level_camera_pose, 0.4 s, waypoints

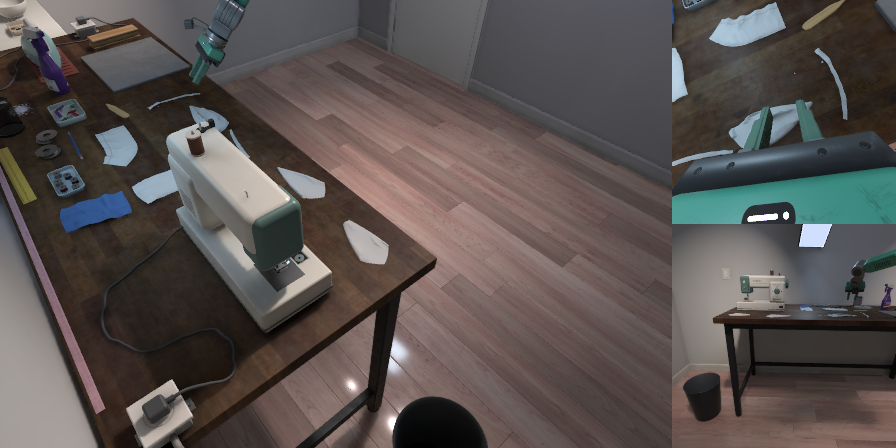R -448 658 1292, -58 77 -26, -45 -4 89, 34. Base. Camera 1686, 0 72 70, 100 0 0
R388664573442577474455496589034 B500500500

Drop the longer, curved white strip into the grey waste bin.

R364684602430565470461500592034
